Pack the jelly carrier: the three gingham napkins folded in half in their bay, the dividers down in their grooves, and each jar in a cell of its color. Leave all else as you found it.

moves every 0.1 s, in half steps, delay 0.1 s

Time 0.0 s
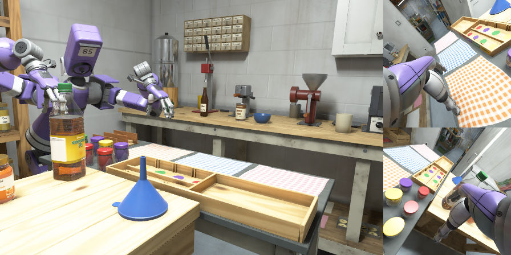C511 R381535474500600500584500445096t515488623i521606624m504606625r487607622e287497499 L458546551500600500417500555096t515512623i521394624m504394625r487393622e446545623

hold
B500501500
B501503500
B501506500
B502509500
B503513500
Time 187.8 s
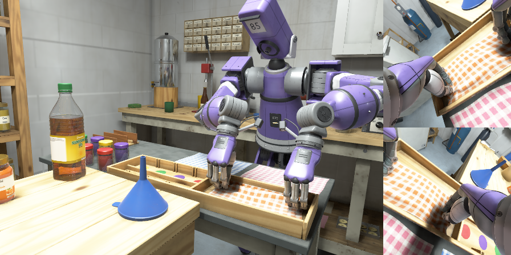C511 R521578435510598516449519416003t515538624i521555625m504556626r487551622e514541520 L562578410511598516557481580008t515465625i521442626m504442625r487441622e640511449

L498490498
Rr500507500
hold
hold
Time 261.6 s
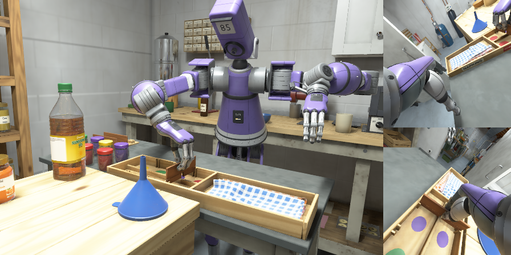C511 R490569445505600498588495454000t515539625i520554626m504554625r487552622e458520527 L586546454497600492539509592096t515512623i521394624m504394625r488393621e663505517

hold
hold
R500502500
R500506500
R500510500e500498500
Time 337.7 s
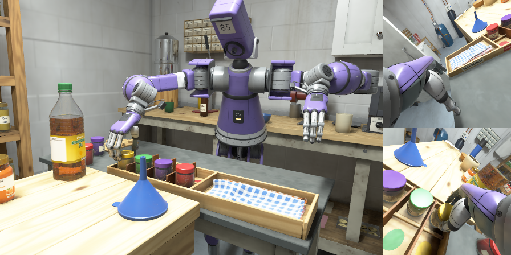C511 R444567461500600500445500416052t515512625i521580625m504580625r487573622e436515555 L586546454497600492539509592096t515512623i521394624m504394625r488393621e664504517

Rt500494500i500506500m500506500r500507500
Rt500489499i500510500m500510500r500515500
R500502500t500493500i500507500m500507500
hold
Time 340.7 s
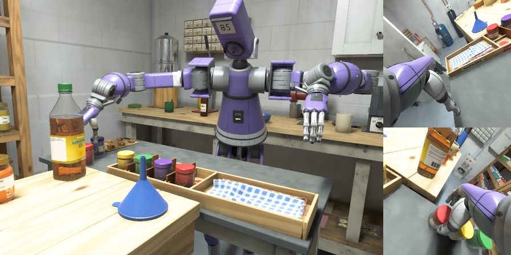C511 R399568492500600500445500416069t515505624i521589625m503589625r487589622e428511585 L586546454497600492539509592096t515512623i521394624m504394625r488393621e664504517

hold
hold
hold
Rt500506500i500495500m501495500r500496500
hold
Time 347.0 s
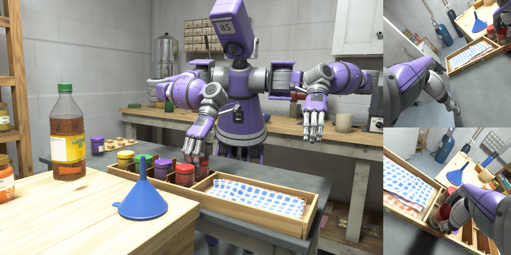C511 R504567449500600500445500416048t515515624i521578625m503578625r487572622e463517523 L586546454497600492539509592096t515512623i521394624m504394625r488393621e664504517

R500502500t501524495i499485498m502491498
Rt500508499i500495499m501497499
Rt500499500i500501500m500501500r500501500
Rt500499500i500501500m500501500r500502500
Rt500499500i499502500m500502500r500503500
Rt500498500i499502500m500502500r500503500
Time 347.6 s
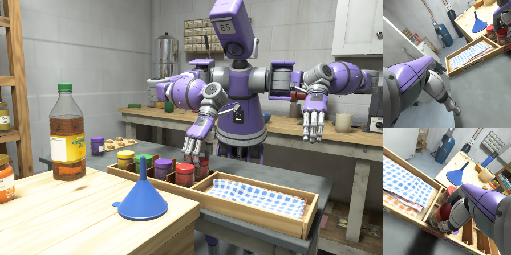C511 R504567449500600500445500416052t515513624i521580625m503580625r487574622e463517523 L586546454497600492539509592096t515512623i521394624m504394625r488393621e663504517

Rt500494500i500506500m500506500r500507500
Rt500493500i500507500m500506500r500512500
Rt500496500i500505500m500504500
Ri500501500m501501500
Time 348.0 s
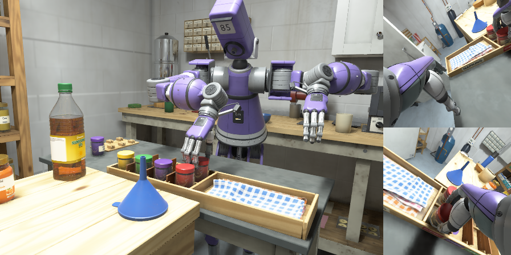C511 R504567449500600500445500416065t515507624i521587625m503586625r487585622e463517523 L586546454497600492539509592096t515512623i521394624m504394625r488393621e663504517

Rt500501500i500498500
hold
Ri500499500
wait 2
R500488500
R500476500
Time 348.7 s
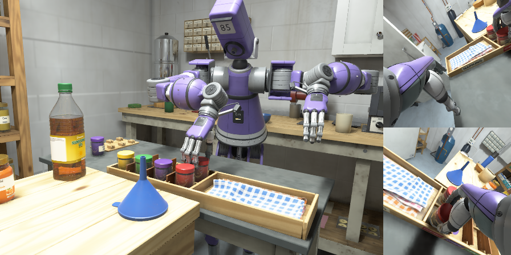C511 R504566449500600500445500416063t515508624i521585625m504586625r487586622e463517523 L586546454497600492539509592096t515512623i521394624m504394625r488393621e663504517

R498468500
R498470500
R500480500
R500492500
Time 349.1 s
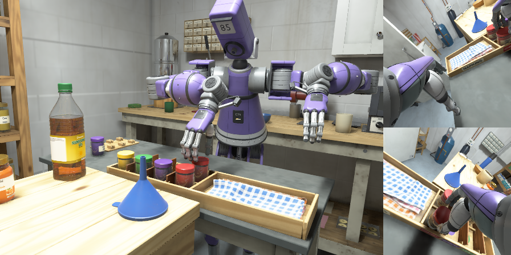C511 R504560449500600500445500416063t515508624i521585625m504586625r487586622e463514523 L586546454497600492539509592096t515512623i521394624m504394625r488393621e663504517

R500500500
hold
R498498500t500498500i500503500m500502500r500502500
R489492509t500497500m500503500r500503500
R476484519i500503500
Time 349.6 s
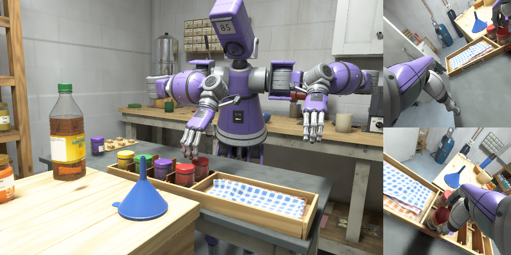C511 R503560450500600500445500416066t515507624i521587625m504587625r487588622e462514524 L586546453497600492539509592096t515512623i521394624m504394625r488393621e664504517

R459482529
R446482536e450486540
R437488545e441486551
R431494550
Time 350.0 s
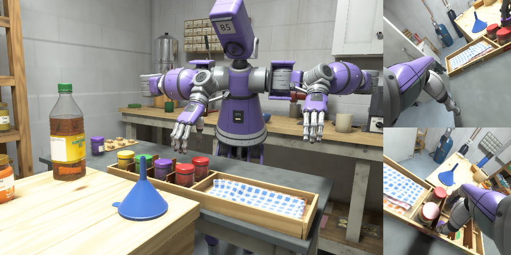C511 R493556457500600500445500416069t515505624i521589625m504589625r487589622e452512531 L586546453497600492539509592096t515512623i521394624m504394625r488393621e664504517

R424502555
R420500557
R416500560
R415500562e448492589
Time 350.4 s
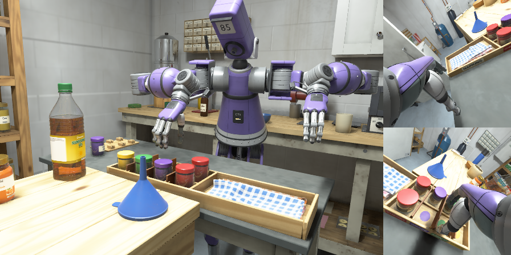C511 R477556468500600500445500416069t515505624i521589625m504589625r487589622e440512546 L586546454497600492539509592096t515512623i521394624m504394625r488393621e664504517

R411500565e452488594
R409500565e457490602
R407502567e465492603
R407500565e474490604
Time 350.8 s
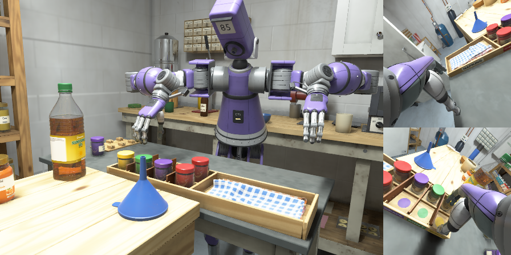C511 R458556482500600500445500416069t515505624i521589625m504589625r487589622e431510567 L586546454497600492539509592096t515512623i521394624m504394625r488393621e664504517

R407502567e482488603
R409500567
R407504567
R407502567
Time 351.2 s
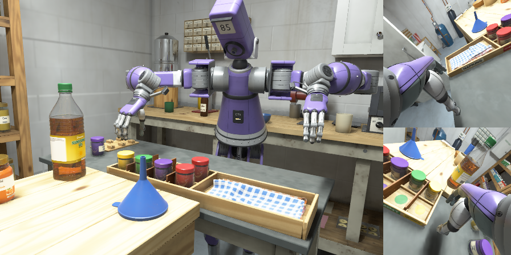C511 R439557495500600500446500416069t515505624i521589625m504589625r487589622e428508588 L586546454497600492539509592096t515512623i521394624m504394625r488393621e664504517

R411502563
R414502560
R418502558
R422502557
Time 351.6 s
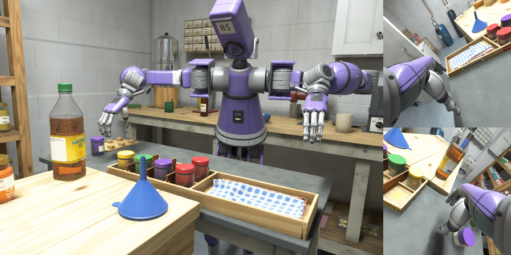C511 R421557508500600500445500416069t515505624i521589625m504589625r487589622e429505604 L586546454497600492539509592096t515512623i521394624m504394625r488393621e664504517

R428502553
R431504550
R437512545
R442522541
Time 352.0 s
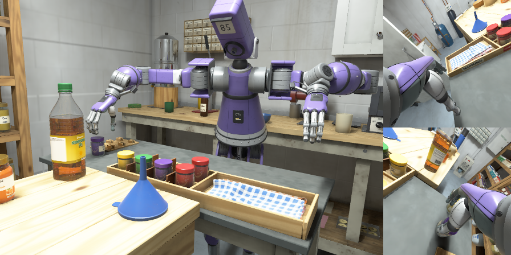C511 R406558518500600500446500416069t515505624i521589625m504589625r487589622e432503613 L586546454497600492539509592096t515512623i521394624m504394625r488393621e664504517

R457532531
R472538519
R489538507
R496534500
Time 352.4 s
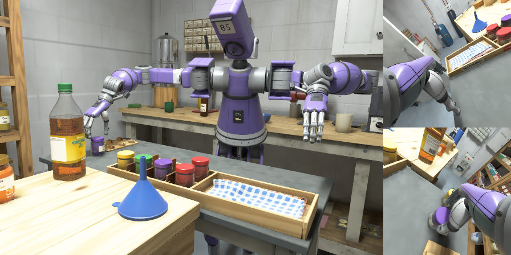C511 R400565523500600500445500416069t515505624i521589625m504589625r487589622e432502614 L586546454497600492539509592096t515512623i521394624m504394625r488393621e664504517

R502526500
R502518500
hold
hold
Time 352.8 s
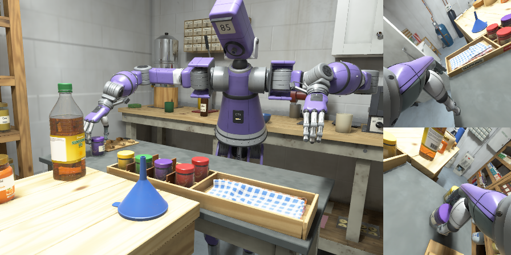C511 R400569522500600500445500416069t515505624i521589625m504589625r487589622e432503613 L586546454497600492539509592096t515512623i521394624m504394625r488393621e663504517

hold
Rt500506500i500495500m500495500r500496500
hold
Ri500495500m500495500
Rt500505500i500495500m500495500r500496500
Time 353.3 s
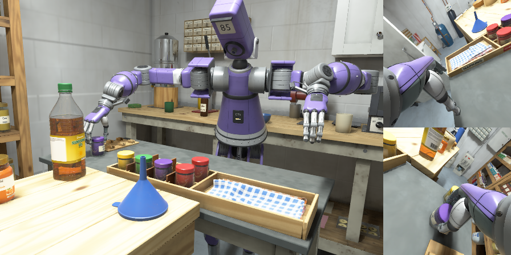C511 R400569522500600500445500416059t515510624i521584625m504584625r487586622e432503613 L586546454497600492539509592096t515512623i521394624m504394625r488393621e663504517

Rt500504500i500495500m500495500r500495500
Rt500504500i500495500m500495500
Rt500499500i500495500m500495500r500495500
Ri500495500m500495500r500495500
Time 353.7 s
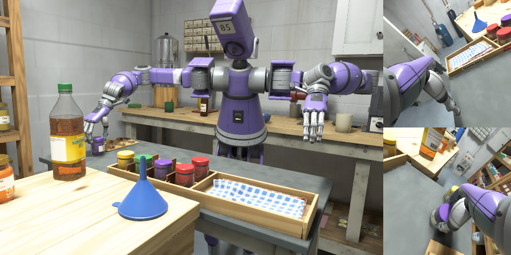C511 R400569523500600500445500416052t515512624i521579625m504579626r487581622e432503613 L586546454497600492539509592096t515512623i521394624m504394625r488393621e663504517

Rt500505500i500498500m500499500r500493499
Rt501520498i500493499m500497499
Rt502532494i500487498m500494498
Rt502533493i500483497m500491498r500499500
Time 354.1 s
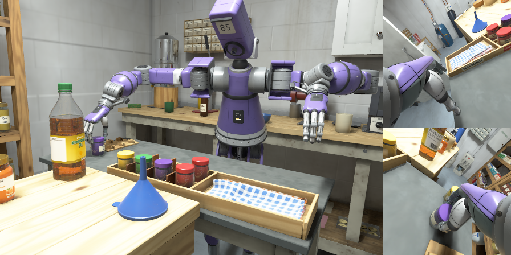C511 R400569523500600500445500416049t515514624i521578625m504579626r487574621e432503613 L586546454497600492539509592096t515512623i521394624m504394625r488393621e663504517

Rt502532492i499480496m500488497r500499500
Ri499480496m500487497r500497500
hold
hold
hold
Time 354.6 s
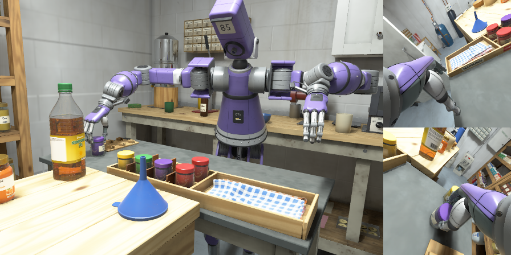C511 R400569523500600500445500416048t515515624i521578625m504578626r487571621e432503613 L586546454497600492539509592096t515512623i521394624m504394625r488393621e663504517

R498492500
R500482500
R500462500e501504508
R504446498
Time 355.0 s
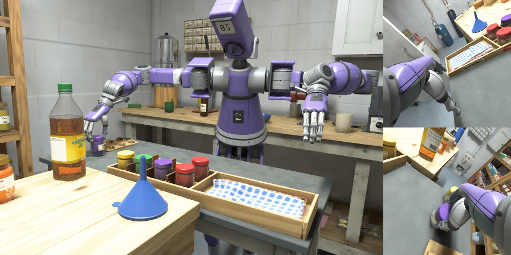C511 R400566523500600500445500416048t515515624i521578625m504578626r487571621e432503614 L586546453497600492539509592096t515512623i521394624m504394625r488393621e663504517

R507432493
R515432488
R533440476
R552454462
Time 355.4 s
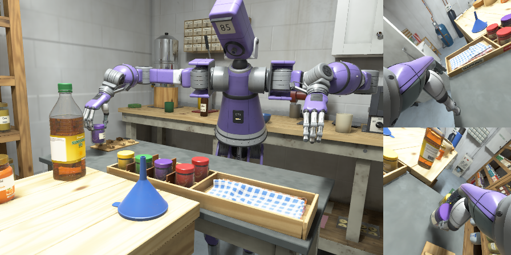C511 R403553520500600500445500416048t515515624i521578625m504578626r487571621e432503614 L586546454497600492539509592096t515512623i521394624m504394625r488393621e663504517

R567470450
R574484445
R580494441
R580498441
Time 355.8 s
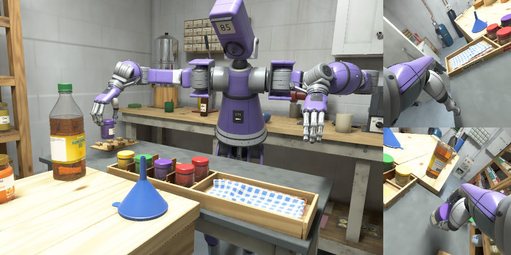C511 R418549509500600500445500416048t515515624i521578625m504578626r487571621e430504605 L586546454497600492539509592096t515512623i521394624m504394625r488393621e663504517

R584498438
R587498436
R591500433e492506414
R591500433
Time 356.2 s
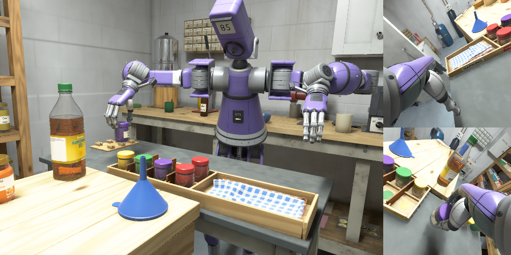C511 R436549496500600500445500416048t515515624i521578625m504578626r487571621e428506590 L586546454497600492539509592096t515512623i521394624m504394625r488393621e663504517

R591498433
R593500433
R589498435
R587498436
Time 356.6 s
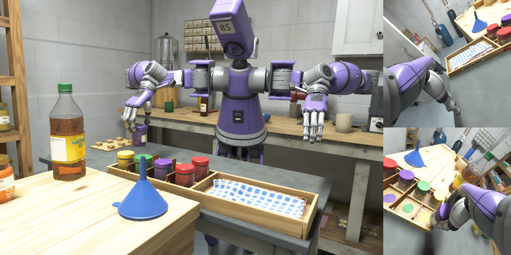C511 R455549483500600500445500416048t515515624i521578625m504578626r487571621e430508569 L586546453497600492539509592096t515512623i521394624m504394625r488393621e663504517

R587498438
R582498440e536500409
R578500443e541496415
R572500447e543498423
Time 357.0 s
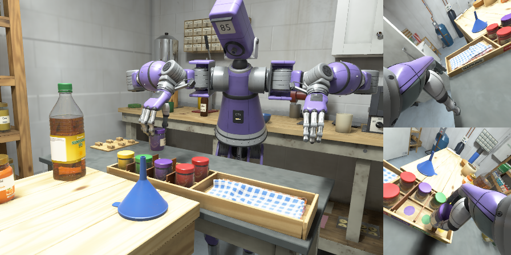C511 R472549471500600500445500416048t515515624i521578625m504578626r487571621e437509550 L586546453497600492539509592096t515512623i521394624m504394625r488393621e663504517

R571504450e546506428
R567510452e547506434
R556520459e538508449
R537526474
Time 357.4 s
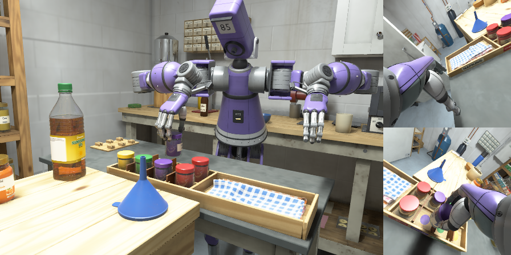C511 R485551461500600501445500416048t515515624i521578625m504578626r487571621e447510537 L586546453497600492539509592096t515512623i521394624m504394625r488393621e663504517

R519538488
R506546495
R502550498
R502548500
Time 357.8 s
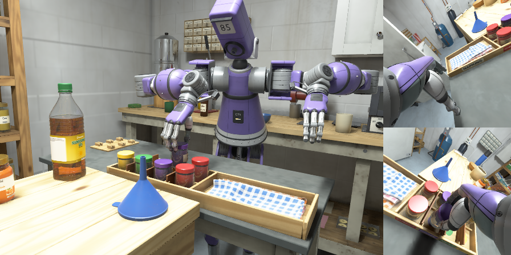C511 R488560459500600500445500416048t515515624i521578625m504578626r487571621e449515535 L586546454497600492539509592096t515512623i521394624m504394625r488393621e663504517

R500538500
R498526500
R500514500
R500508502
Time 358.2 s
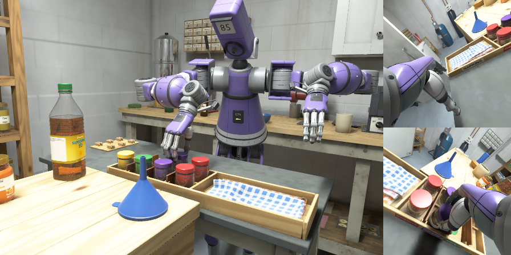C511 R488567459500600500445500416048t515515624i521578625m504578626r487571621e449518536 L586546454497600492539509592096t515512623i521394624m504394625r488393621e663504517

hold
Rt501532492m501488497
R500500500
hold
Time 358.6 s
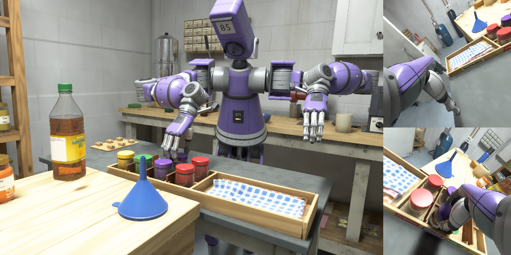C511 R488567459500600500445500416048t515515624i521578625m504578626r487571621e449518536 L586546454497600492539509592096t515512623i521394624m504394625r488393621e664504517

Rt501524495i499485497m501491498
Rt500508499i500495499m500497499
Rt500499500i500501500m500501500r500501500
Rt500499500r500502500
Rt500499500i500502500m500502500r500503500
R500502500t500498500i500502500m500502500r500503500
Rt500494500i500506500m500506500r500507500
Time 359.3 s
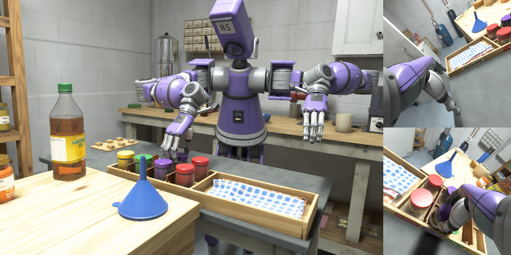C511 R488567459500600500445500416053t515512625i521580625m504581626r487573621e449518536 L586546454497600492539509592096t515512623i521394624m504394625r488393621e663504517

Rt500493500i500507500m500506500r500512500
Rt500496500i500504500m500504500
Rt500499500m500501500
Rt500501500i500499500
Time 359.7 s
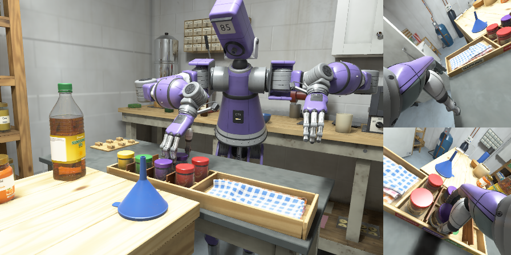C511 R488567459500600500445500416065t515506625i521586625m504586626r487585621e449518536 L586546454497600492539509592096t515512623i521394624m504394625r488393621e663504517

hold
Rt500501500
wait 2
R500486500
R500474500e498480498
R500468500
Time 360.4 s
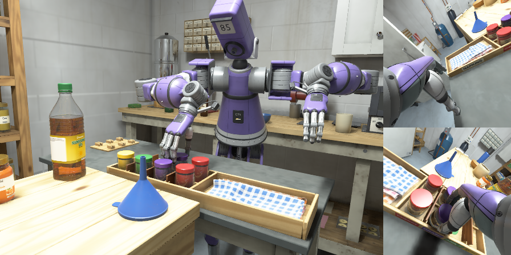C511 R488564459500600500445500416063t515508625i521586625m504586626r487586621e449517535 L586546454497600492539509592096t515512623i521394624m504394625r488393621e663504517

R500472500
R500480500
hold
hold
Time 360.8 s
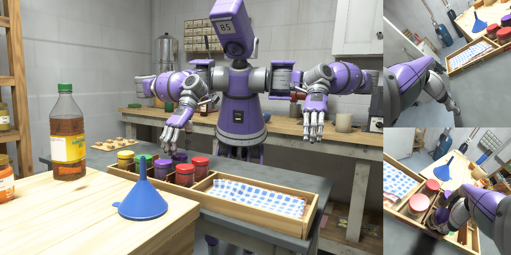C511 R488560459500600500445500416063t515508625i521586625m504586626r487586621e449514535 L586546454497600492539509592096t515512623i521394624m504394625r488393621e664504517

hold
R487494506t500497500i500503500m500503500r500504500
R473486513
R454480521i500503500
R443480527
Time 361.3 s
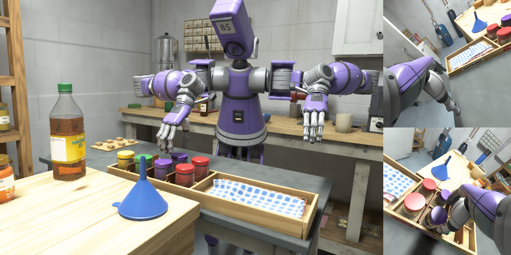C511 R483558462500600500445500416068t515505625i521588625m504589626r487589621e445513539 L586546454497600492539509592096t515512623i521394624m504394625r488393621e664504517

R431486530
R425494533e460488559
R421500535
R414500538
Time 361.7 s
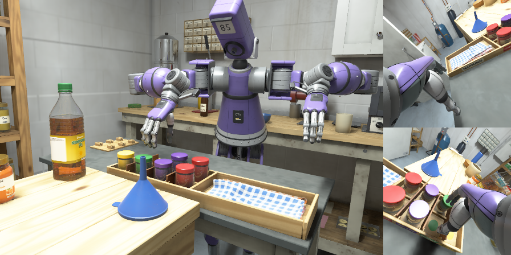C511 R468556468500600500445500416069t515505625i521589625m504589626r487590621e437512551 L586546454497600492539509592096t515512623i521394624m504394625r488393621e664504517

R410500540
R404502543
R403500545
R401502546e479488579
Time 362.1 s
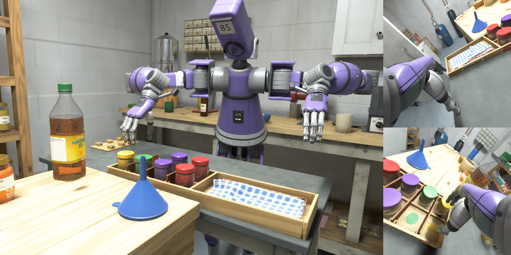C511 R449556477500600500446500416069t515505625i521589625m504589626r487590621e431511567 L586546454497600492539509592096t515512623i521394624m504394625r488393621e664504517

R401500546e484486574
R397500546e488486572
R399502546
R397500546
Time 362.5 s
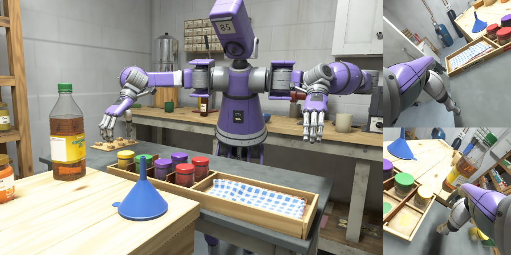C511 R428557486500600500446500416069t515505625i521589625m504589626r487590621e428508581 L586546454497600492539509592096t515512623i521394624m504394625r488393621e664504517

R397500548
R399500546
R399502546
R402502543
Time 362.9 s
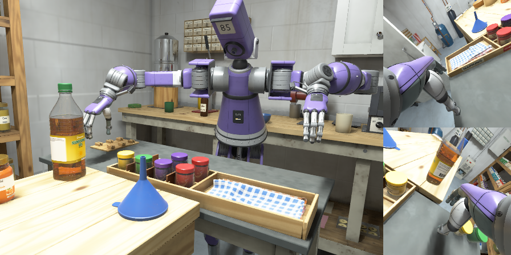C511 R407557495500600500446500416069t515505625i521589625m504589626r487590621e428508591 L586546454497600492539509592096t515512623i521394624m504394625r488393621e664504517

R406502543
R410502542
R414502540
R416502538
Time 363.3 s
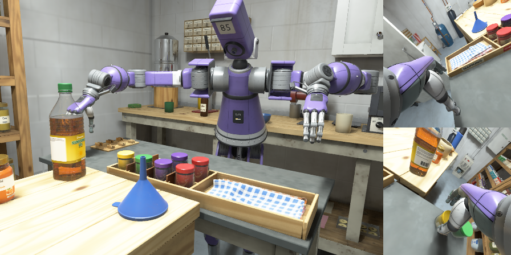C511 R388557504500600500446500416069t515505625i521589625m504589626r487590621e428507594 L586546454497600492539509592096t515512623i521394624m504394625r488393621e664504517

R423502533
R429506532
R433514530
R437524529
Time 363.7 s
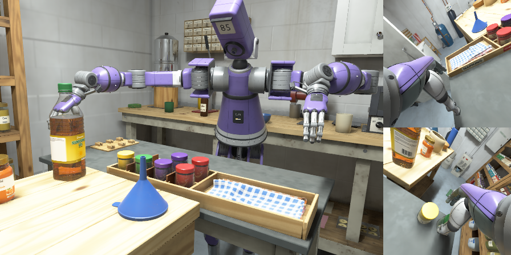C511 R373558510501600500446500416069t515505625i521589625m504589626r487590621e428508591 L586546454497600492539509592096t515512623i521394624m504394625r488393621e664504517

R454532519
R473538511e500504486
R490536503
R496530502
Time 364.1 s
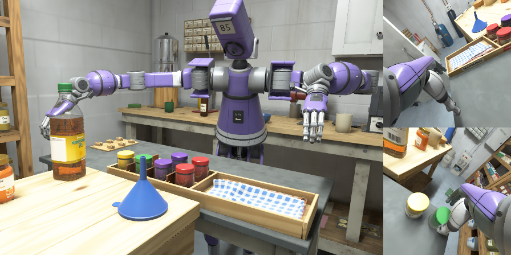C511 R366565513500600500445500416069t515505625i521589625m504589626r487590621e428510588 L586546454497600492539509592096t515512623i521394624m504394625r488393621e664504517

R500526502
R500516500
R500508500
hold
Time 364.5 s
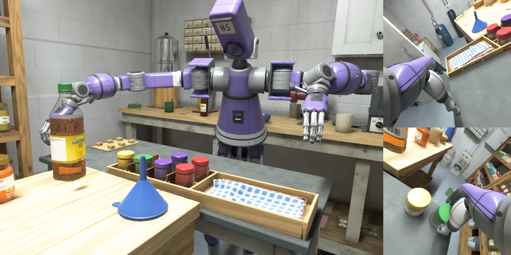C511 R366569513500600500445500416069t515505625i521589625m504589626r487590621e428511587 L586546454497600492539509592096t515512623i521394624m504394625r488393621e664504517

R500500500
hold
Rt500502500i500498500m500497500r500496500
Rt500505500i500495500m500495500r500494500
hold
Rt500504500i500495500m500495500r500495500
Rt500504500i500495500m500495500r500495500
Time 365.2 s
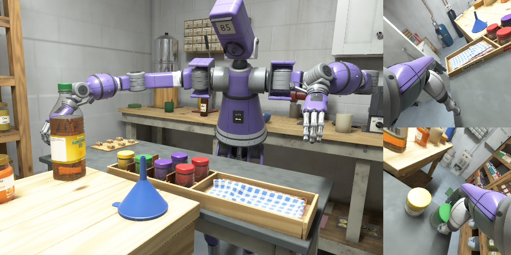C511 R366569513500600500445500416060t515509625i521584625m504584626r487584621e428511588 L586546454497600492539509592096t515512623i521394624m504394625r488393621e664504517

Rt500504500i500495500m500495500r500495500
Rt500504500i500495500m500495500r500495500
Rt500504500i500495500m500494500r500495500
Rt500499500i500499500m500499500r500495500
